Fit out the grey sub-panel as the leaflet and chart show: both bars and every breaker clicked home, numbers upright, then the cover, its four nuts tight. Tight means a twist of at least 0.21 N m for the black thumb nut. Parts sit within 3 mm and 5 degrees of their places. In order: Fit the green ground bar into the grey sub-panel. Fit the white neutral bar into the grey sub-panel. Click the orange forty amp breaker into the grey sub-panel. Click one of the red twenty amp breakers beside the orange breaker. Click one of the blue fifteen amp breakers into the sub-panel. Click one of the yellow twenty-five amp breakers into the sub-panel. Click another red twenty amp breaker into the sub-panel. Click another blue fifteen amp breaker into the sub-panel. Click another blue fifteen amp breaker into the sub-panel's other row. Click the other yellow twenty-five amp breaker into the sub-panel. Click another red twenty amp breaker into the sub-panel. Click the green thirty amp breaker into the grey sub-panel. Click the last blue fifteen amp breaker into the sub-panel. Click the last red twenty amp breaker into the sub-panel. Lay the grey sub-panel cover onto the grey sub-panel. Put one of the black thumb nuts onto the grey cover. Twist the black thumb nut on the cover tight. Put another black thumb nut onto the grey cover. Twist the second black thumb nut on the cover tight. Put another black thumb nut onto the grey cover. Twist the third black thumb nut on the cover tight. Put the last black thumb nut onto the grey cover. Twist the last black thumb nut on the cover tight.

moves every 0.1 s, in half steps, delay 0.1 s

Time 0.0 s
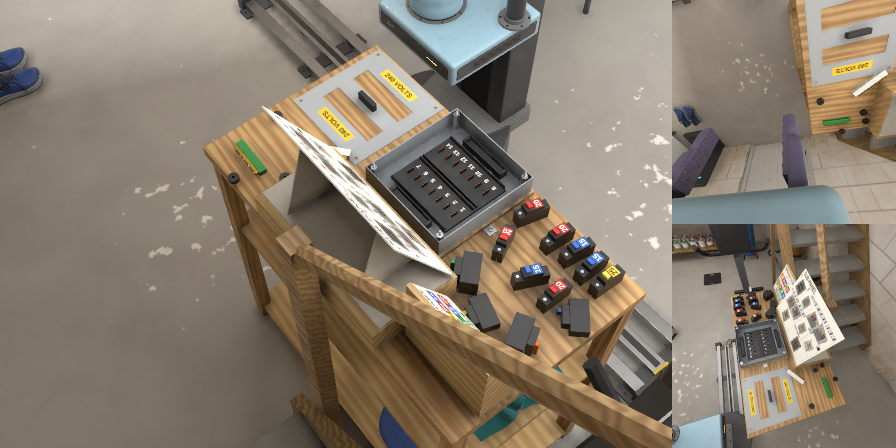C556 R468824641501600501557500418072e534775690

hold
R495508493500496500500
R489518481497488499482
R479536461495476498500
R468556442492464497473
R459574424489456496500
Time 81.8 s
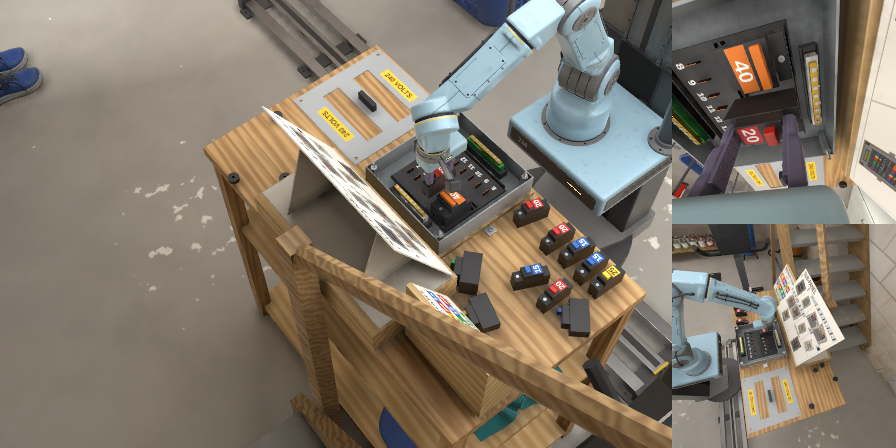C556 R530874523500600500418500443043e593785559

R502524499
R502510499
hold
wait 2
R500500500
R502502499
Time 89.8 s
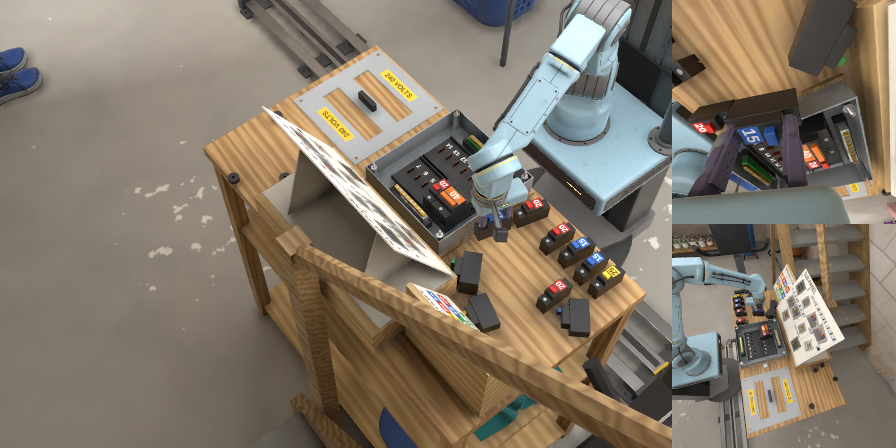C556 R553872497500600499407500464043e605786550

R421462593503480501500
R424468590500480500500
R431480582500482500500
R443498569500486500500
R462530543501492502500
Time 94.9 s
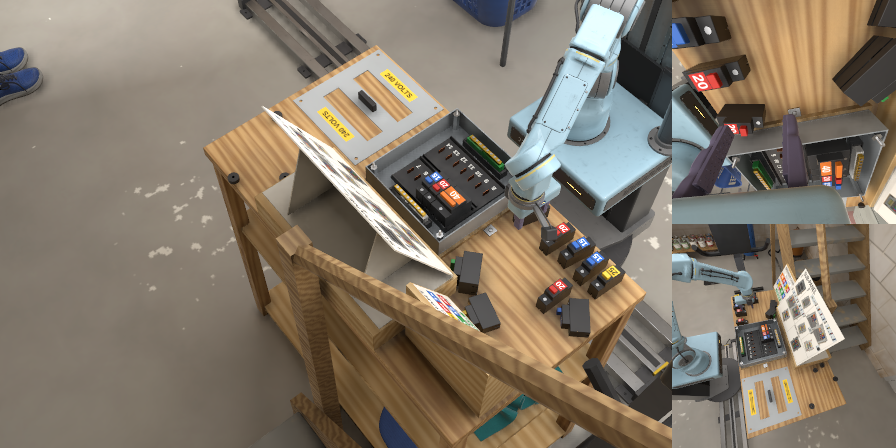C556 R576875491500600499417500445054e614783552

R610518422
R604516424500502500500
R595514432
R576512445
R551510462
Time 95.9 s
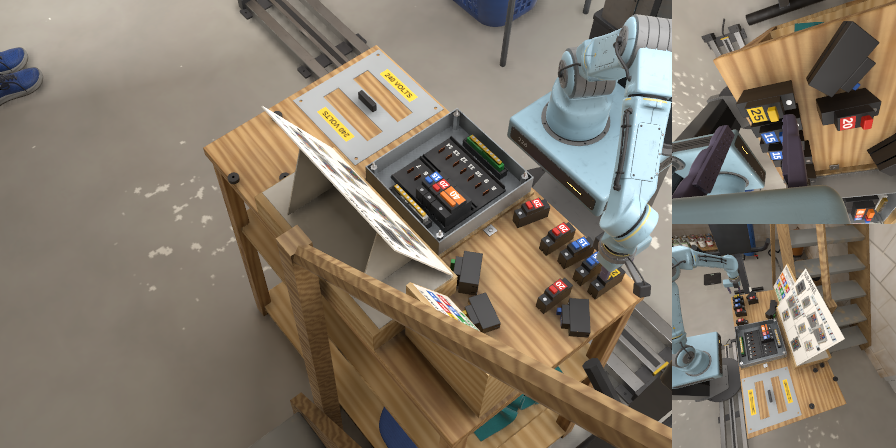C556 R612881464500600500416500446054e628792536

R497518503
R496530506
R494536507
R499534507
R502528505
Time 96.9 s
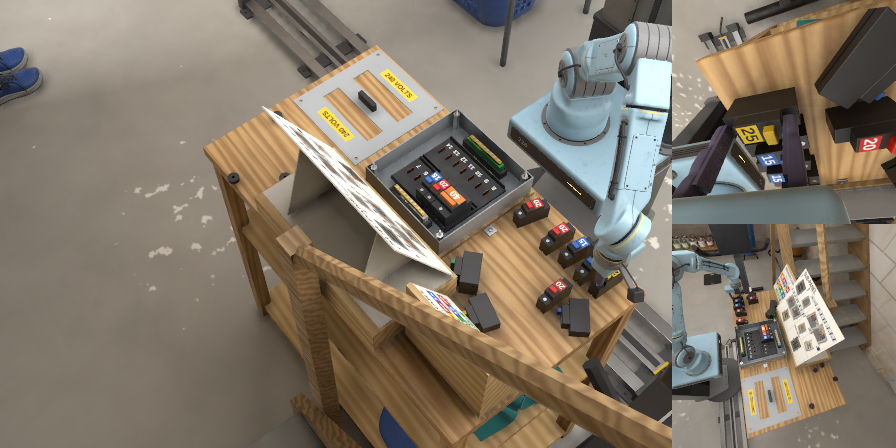C556 R612891467500600500416500446054e628794533

R500500500500500500460
R500500500500500500460
R500500500500500500460
R500500500500500500490
R500500500500500500490
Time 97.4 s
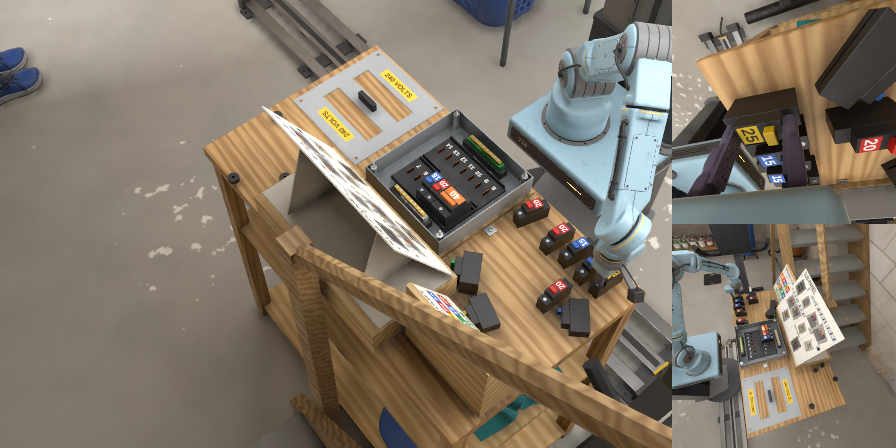C556 R612891467500600500416500446043e628794533

R500500500500500500490
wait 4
R500486500
R498470501
R496446502
R493428505
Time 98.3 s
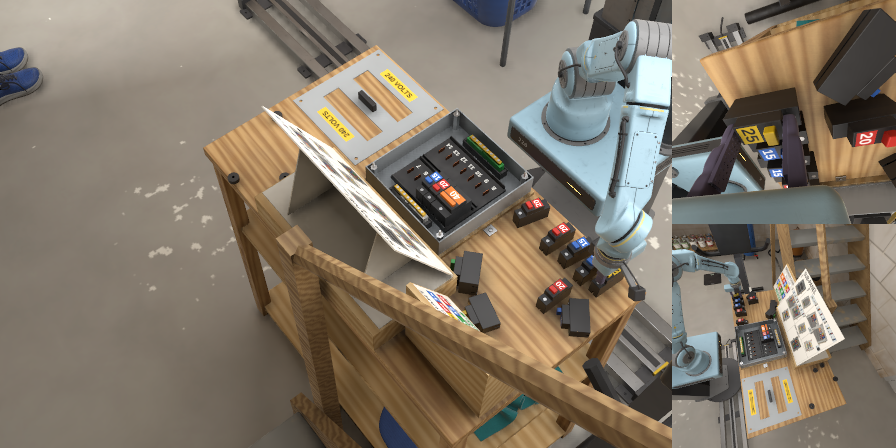C556 R612888467500600500416500446043e628793535

R479420516
R461422530
R438430547
R419436559500498500500
R411444565
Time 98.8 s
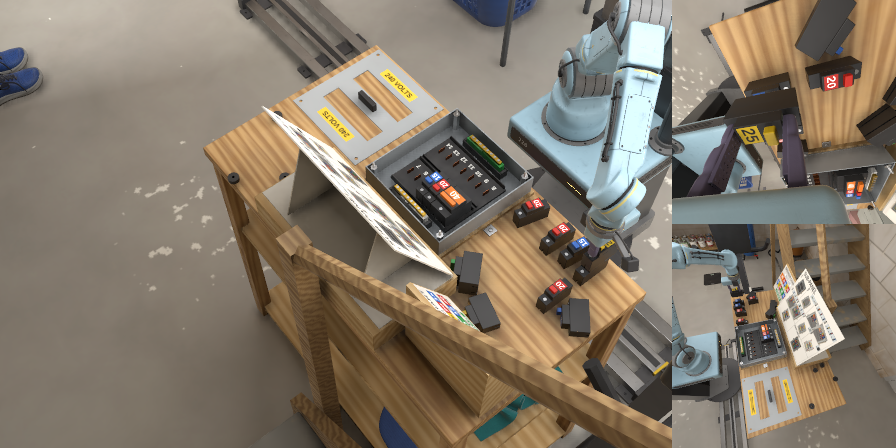C556 R604867473500600500416500446043e625785547

R408446569
R405444572
R405446572
R404458570501498502500
R402470571
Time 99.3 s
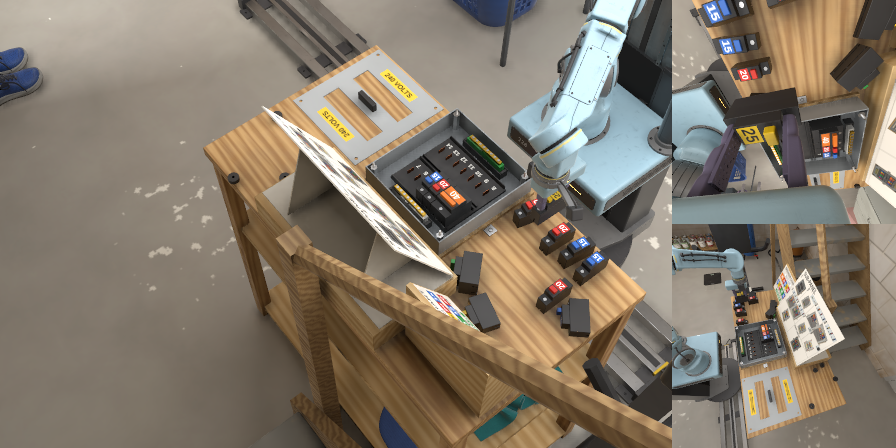C556 R579852492501600499417500445043e617779561

R400490572
R400508572
R399522573
R399528574502498499500
R399530574
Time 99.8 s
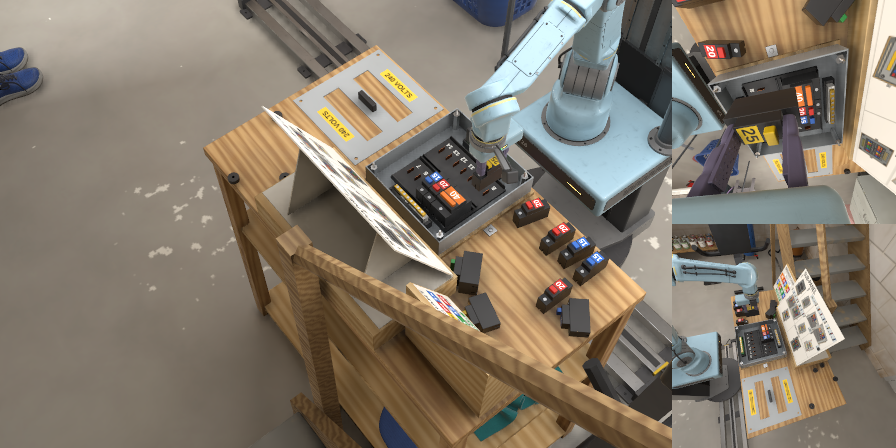C556 R551851512500600499417500444043e609779566

R401532574
R412538564
R427546554501498502500
R450558535
R473568518
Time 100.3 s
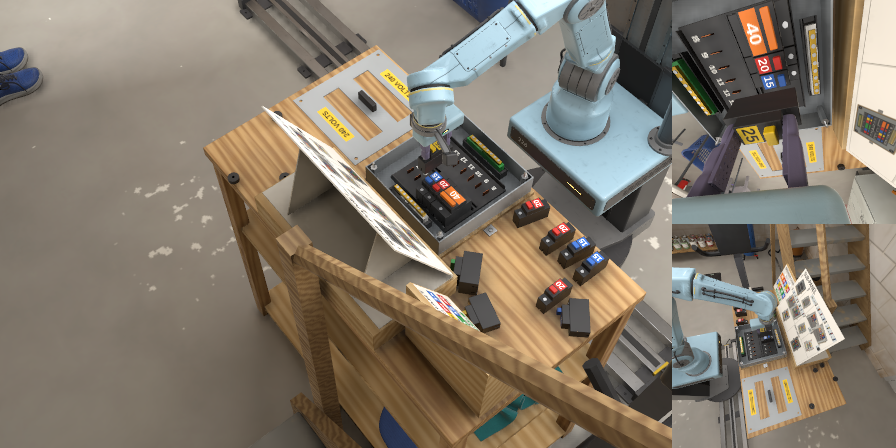C556 R526861531501600500418500443043e596783563

R490570507
R496562502
R500544500
R502526499
hold
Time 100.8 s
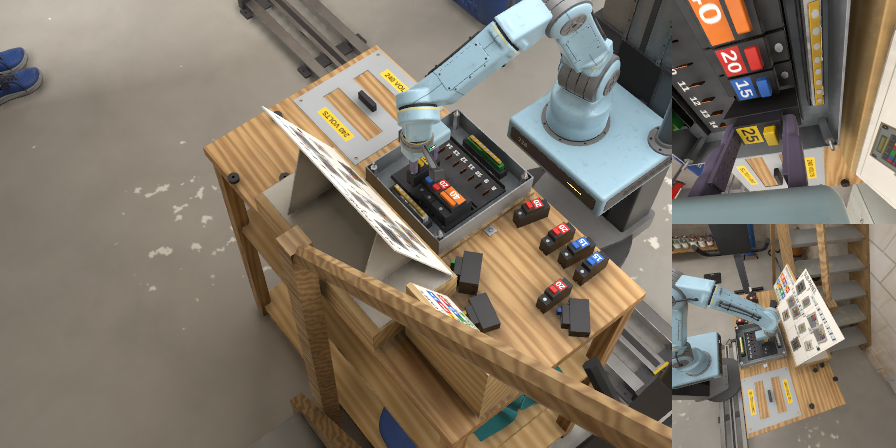C556 R522878533500600500418500442043e590787559

R500502500
hold
hold
R502500499
R504502498497500499500
R503508497
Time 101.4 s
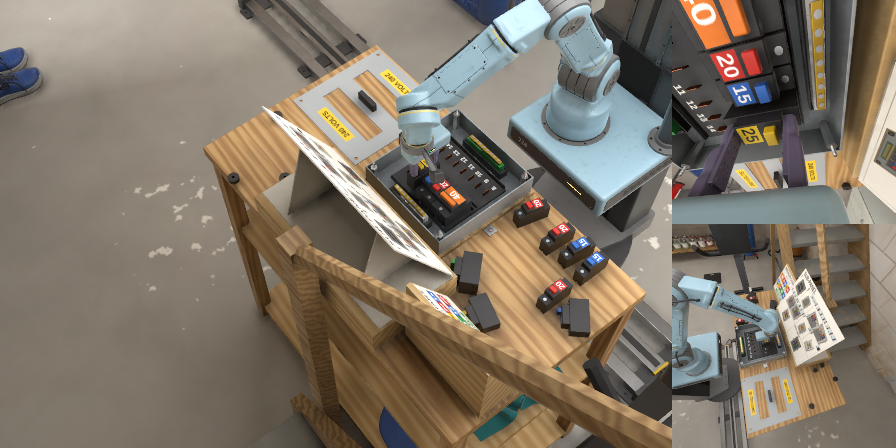C556 R523879533500600500418500442043e589787558

R503512497497502499500
R503518497
R501520497499500498500
R501522497
R500520500
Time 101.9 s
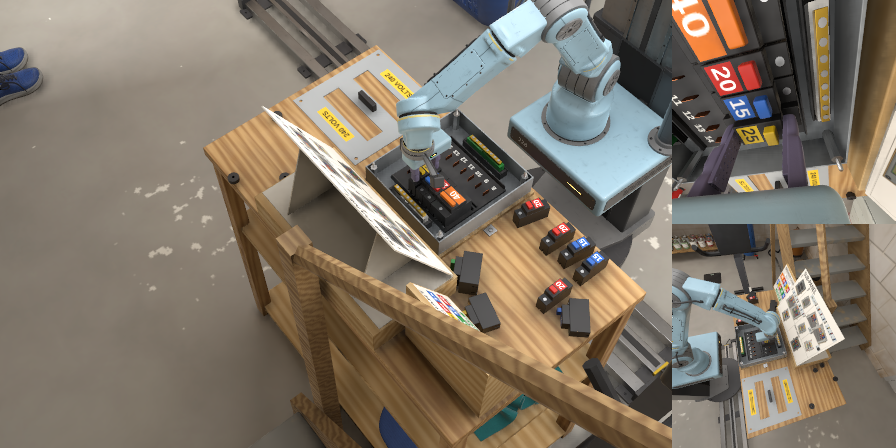C556 R523884532501600498418500443043e588788558

R500516500
R500518500
R500516500
R500514500
R501508502
R501502502
R499498503
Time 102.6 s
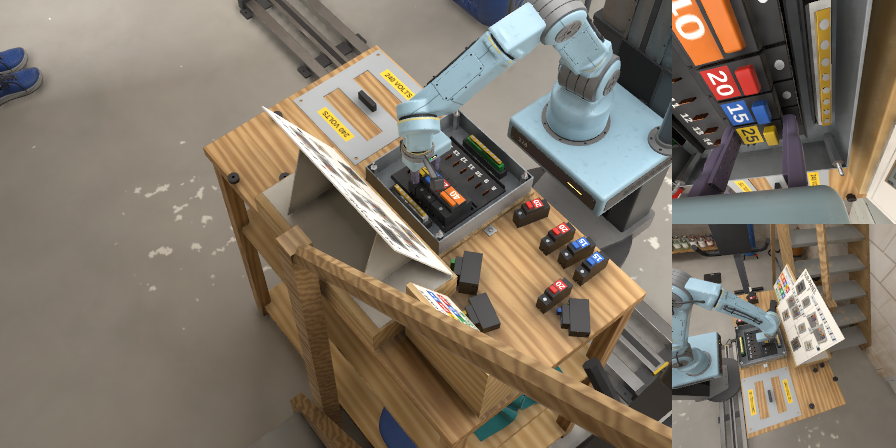C556 R523885532501600498418500443043e587789557

R499496503
hold
R501494502
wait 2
R499496503498500501511
hold
R501496502
hold
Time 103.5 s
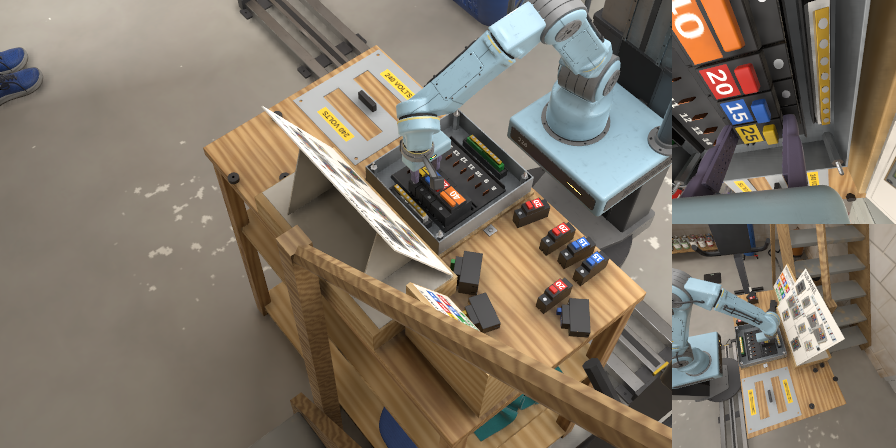C556 R523884532501600498418500443053e587789557

R500494500
R500490500
R502480495
R507470486
R522466471
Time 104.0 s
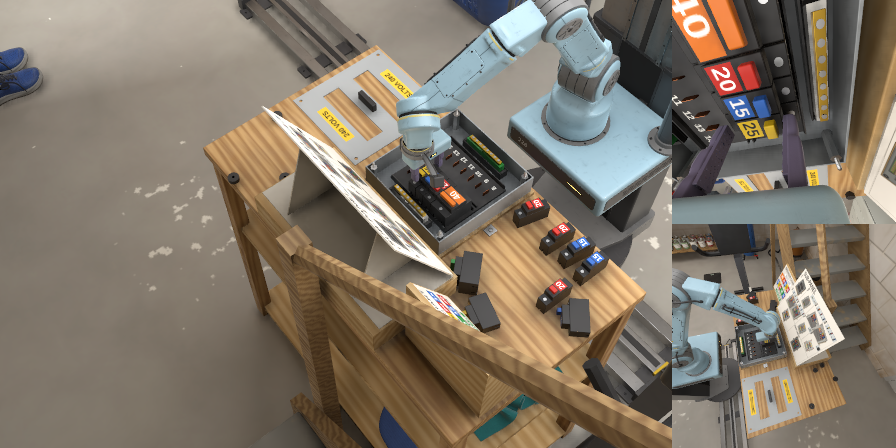C556 R523882532501600498418500443054e588788558

R541472449
R558482429
R571496412
R578506405502500499500
R582508403
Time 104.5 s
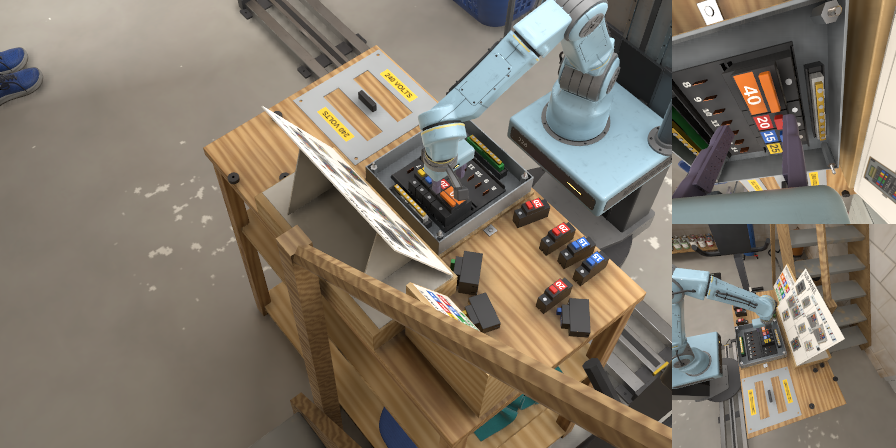C556 R536876516501600498418499443054e597786555

R580506404
R580506404
R582510403500500500500
R580508404
R580506404
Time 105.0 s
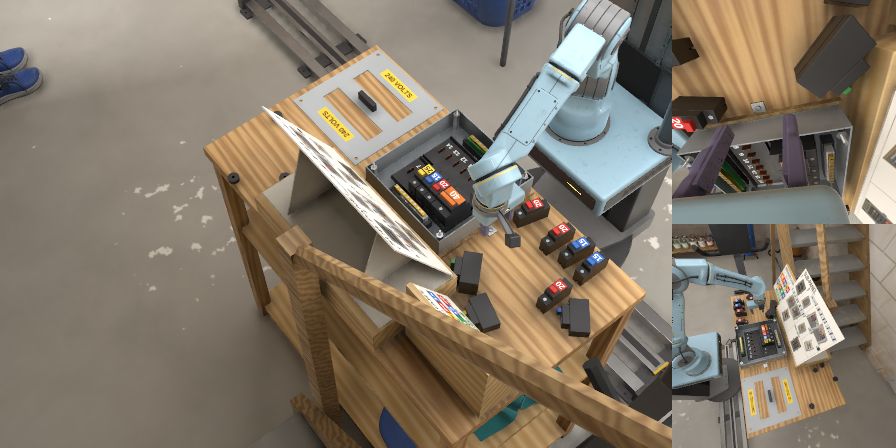C556 R558878489501600499418500443054e607789544

R580506404500500500500
R576508408
R571508417
R555506437500500500500
R535502456
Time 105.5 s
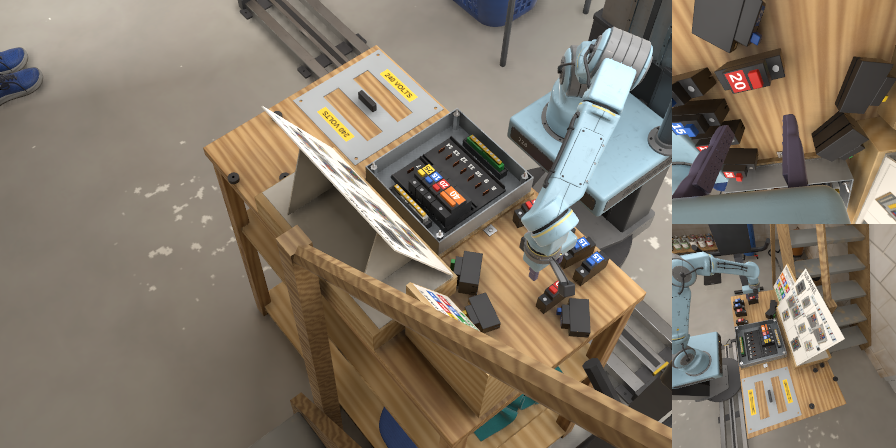C556 R579880464500600500418500443054e615797530

R519502474
hold
R502500499
hold
hold
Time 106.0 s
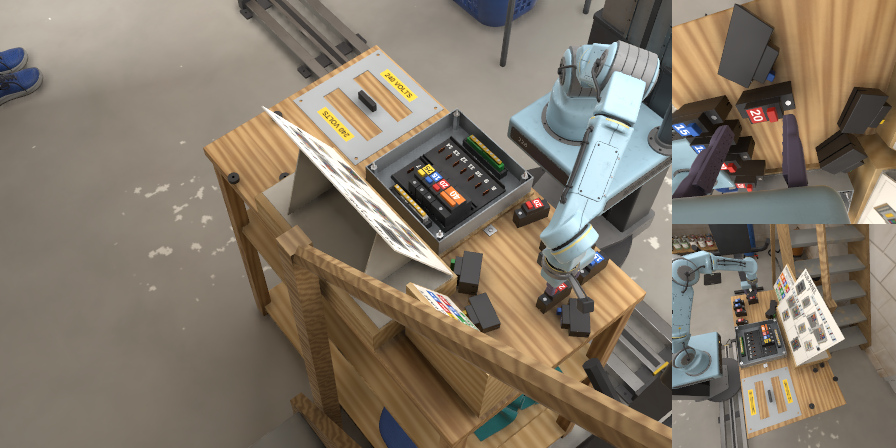C556 R585881457500600500418500443054e618800527

R497508503
R495518504501498502500
R496530506
R498536505
R501534506
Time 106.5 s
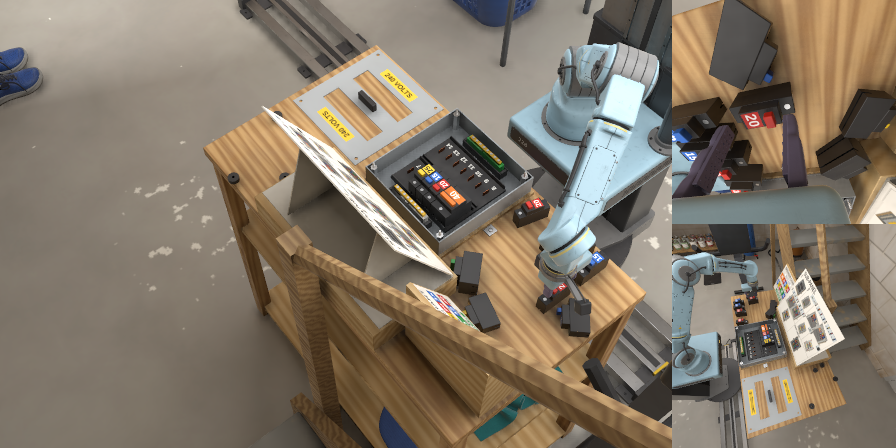C556 R584885458500600500418500443054e617801526

R502528505
R504516505
R503506501
hold
hold
R500500500500500500460
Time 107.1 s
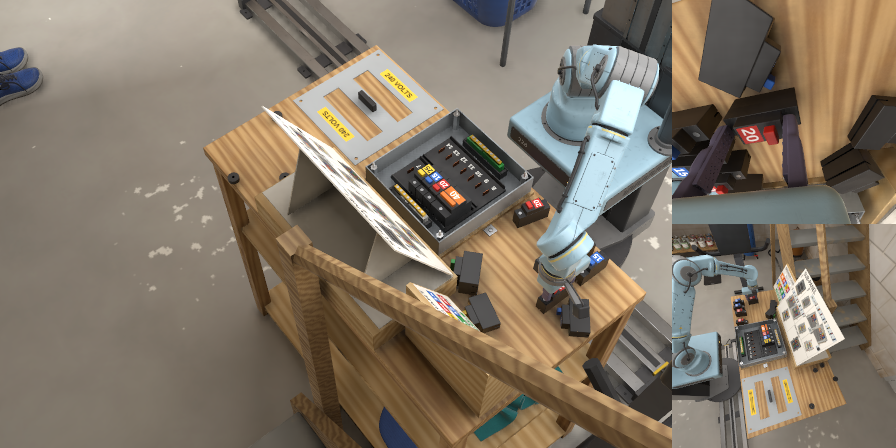C556 R584891459500600500418500443054e617802525

R500500500500500500460
R500500500500500500460
R500500500500500500460
R500500500500500500490
R500500500500500500490
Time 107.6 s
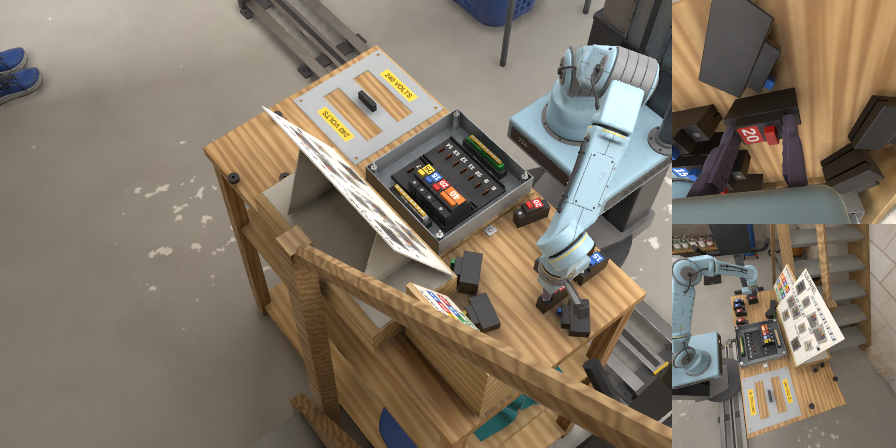C556 R584891459500600500418500443043e617802525

R500500500500500500490
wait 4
R497490503
R493476509
R479462527
R465454544
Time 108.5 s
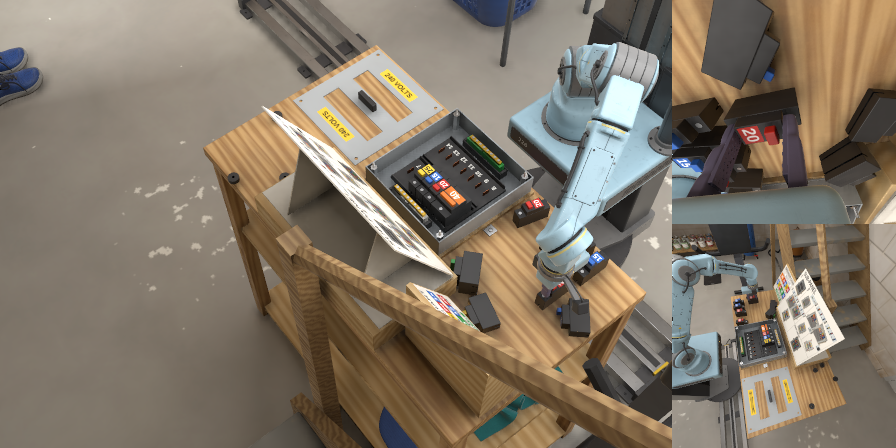C556 R583887461500600500418500443043e617801526

R446448565
R430450581
R424454590
R423456593
R422456595
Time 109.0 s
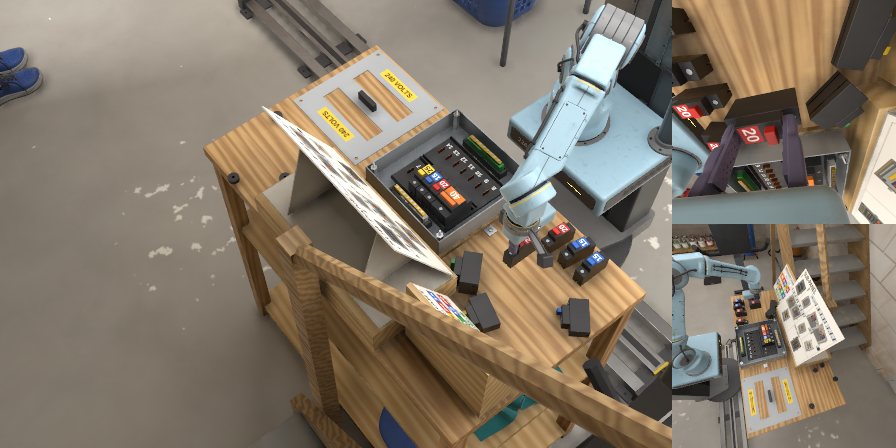C556 R566874481500600500418499442043e612790540

R422458595
R421466593
R419472594
R419476599
R421480598
